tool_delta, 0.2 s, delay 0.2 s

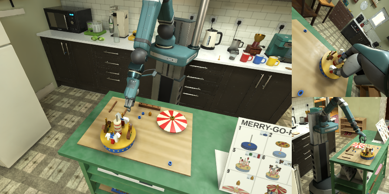R -47 474 547, -7 100 1, -28 -1 -96, 15, tips 15 26 124, 15 68 125, 6 43 73. Base. Camera 1543, 3 60 80, 100 -5 0

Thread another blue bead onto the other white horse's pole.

R522411539501501499499t500500500i500499500m500500501
